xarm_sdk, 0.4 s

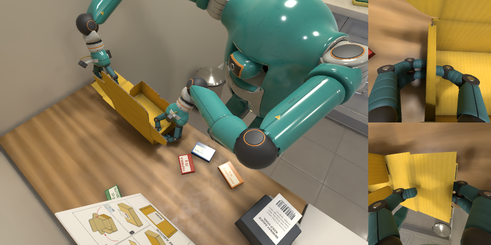R 544 -351 77, 4 27 -96, 29 -93 -24, 45, tips 0 -32 130, 12 30 131, -12 31 131. L 481 -36 19, 64 -3 -77, 25 -93 25, 4, tips 0 10 128, 12 -11 130, -12 -11 130. Base. Camera 645 347 655, -34 -49 -80, -83 56 1
right.set_servo_cartesian([543.8, -351.0, 76.8, -165.9, -6.7, 15.5])
right.set_gripper_position(303)
right.move_thumb(0.0, -31.5, 129.6)
right.move_index(11.5, 30.5, 130.6)
right.move_middle(-11.5, 30.6, 130.6)
left.set_servo_cartesian([480.7, -36.4, 18.8, 161.9, -36.1, 26.1])
left.set_gripper_position(28)
left.move_thumb(0.0, 10.1, 128.3)
left.move_index(11.5, -11.1, 130.0)
left.move_middle(-11.5, -11.1, 129.7)
base.move(0.0, 0.0, 0.0)

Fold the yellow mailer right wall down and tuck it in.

right.set_servo_cartesian([542.7, -346.4, 76.5, -165.9, -6.7, 15.5])
right.set_gripper_position(304)
right.move_index(11.5, 30.0, 130.4)
right.move_middle(-11.5, 31.1, 130.7)
left.set_servo_cartesian([481.4, -36.4, 18.2, 161.7, -36.7, 26.3])
left.set_gripper_position(0)
left.move_thumb(0.0, 0.0, 121.9)
left.move_index(11.5, -1.9, 124.9)
left.move_middle(-11.5, -2.6, 125.6)
base.move(0.1, -0.1, 0.0)
